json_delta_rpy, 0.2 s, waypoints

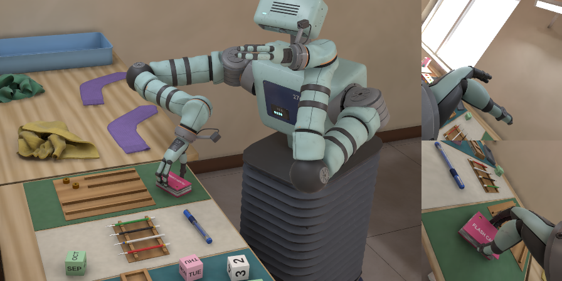R 494 -123 31, 1 -1 -100, 100 0 1, 50, tips 13 8 105, 18 71 105, 3 71 105. L 458 77 449, 52 -85 -1, -84 -51 -20, 81, tips 13 10 103, 18 -89 104, 3 -89 105. Base. Camera 1491 948 868, -66 -61 -44, -70 72 4

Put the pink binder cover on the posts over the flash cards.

{"right": {"position": {"x": -0.1, "y": -0.4, "z": -1.7}, "grip": 0.44, "thumb": {"thumb_x": 0.0, "thumb_y": 6.7, "thumb_z": -0.1}, "index": {"index_x": 0.0, "index_y": -3.6, "index_z": 0.0}, "middle": {"middle_x": 0.1, "middle_y": -2.6, "middle_z": 0.4}}, "left": {"position": {"x": 0.2, "y": -0.2, "z": -0.1}}, "base": {"forward": 0.1, "left": 0.0, "turn_left": 0.0}}
